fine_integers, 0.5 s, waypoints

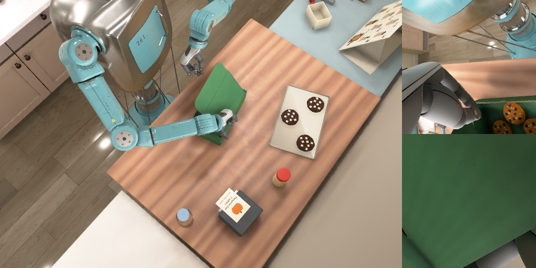R 523 -91 970, 45 1 -89, -2 100 0, 49, tips 15 2 124, 15 89 126, 6 44 74. L 334 -4 1137, 50 -5 -86, 70 61 37, 0, tips 15 -40 124, 17 -52 125, 6 -44 74. Base. Camera 674 -604 2250, -18 31 -93, 89 46 -2
52303,-9104,96968,-254,26699,29,4950,1521,195,12391,1495,8938,12569,642,4350,7408,33366,-354,113675,11719,23631,2523,0,1505,-4032,12410,1661,-5198,12546,590,-4358,7424,0,0,0

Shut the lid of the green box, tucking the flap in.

52296,-9084,96951,-256,26687,58,4844,1517,355,12483,1500,8964,12567,643,4353,7425,35955,-4204,116886,15211,22109,4003,0,1578,-4508,12248,1743,-4647,12373,592,-4362,6899,1,14,-3
